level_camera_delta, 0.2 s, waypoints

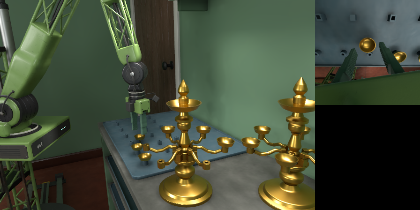R -92 355 944, 0 100 0, 60 0 -80, 58. Base. Camera 1170, -1 25 97, 100 5 0

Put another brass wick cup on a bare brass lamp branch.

R501505500500500500500 B500500500
